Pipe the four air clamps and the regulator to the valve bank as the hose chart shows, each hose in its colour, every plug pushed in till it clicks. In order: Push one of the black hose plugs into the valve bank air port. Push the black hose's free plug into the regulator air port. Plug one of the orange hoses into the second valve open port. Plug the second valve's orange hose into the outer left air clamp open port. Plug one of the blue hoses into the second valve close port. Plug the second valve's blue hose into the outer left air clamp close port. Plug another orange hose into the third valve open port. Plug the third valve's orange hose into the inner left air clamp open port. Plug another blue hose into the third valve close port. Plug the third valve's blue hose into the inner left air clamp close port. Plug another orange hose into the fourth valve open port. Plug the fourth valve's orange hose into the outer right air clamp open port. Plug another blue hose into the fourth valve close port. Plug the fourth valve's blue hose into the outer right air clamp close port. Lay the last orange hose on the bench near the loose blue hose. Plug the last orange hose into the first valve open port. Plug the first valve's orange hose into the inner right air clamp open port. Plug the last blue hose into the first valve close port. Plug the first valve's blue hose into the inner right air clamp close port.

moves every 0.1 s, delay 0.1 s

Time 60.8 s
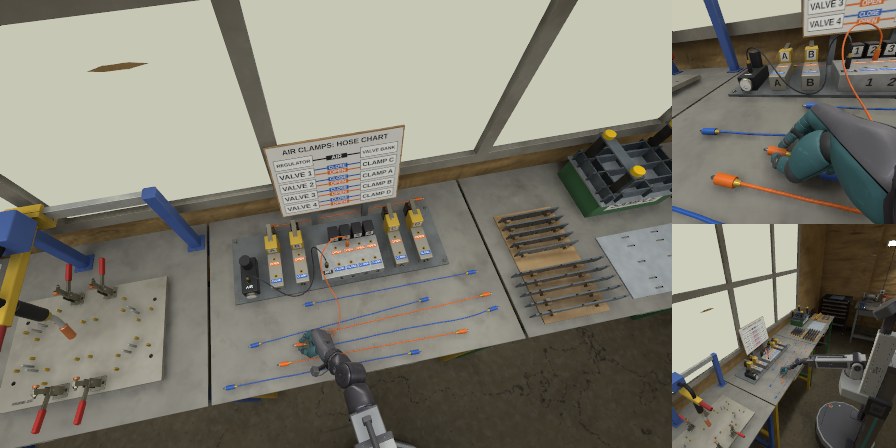C562 R466788292432573494492500600000t518539622i516562622m507531574r492528567l484531558e513748245

R500500501t499517494i502486496
R500497501
R500495501m500501498r500501498
R500488501t500512495i502489497
R500481501501499499500t499507497i501493499r500501498
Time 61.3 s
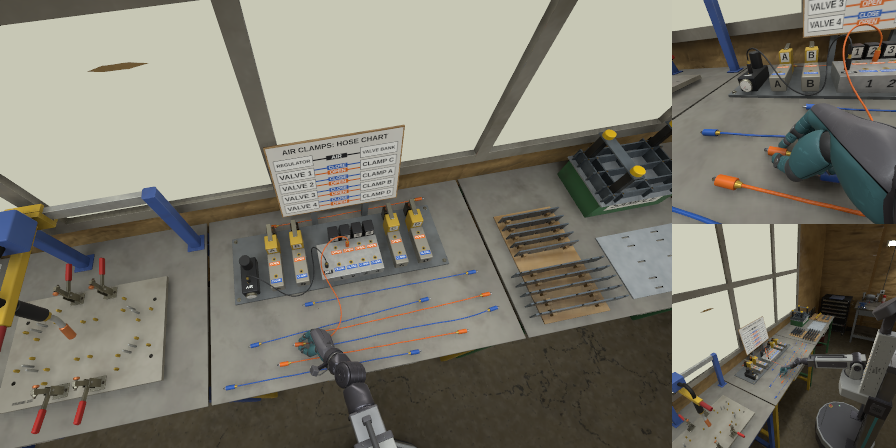C562 R466786292432573494492501600000t516540622i516563622m507532571r492528565l483531557e512745244

R499472502504496495500m500500501r499501499l501500502
R498465503508493491500m500500502
R496462505510491489500r499500500l500500503
R494463508510491488500
R492464513511491487500
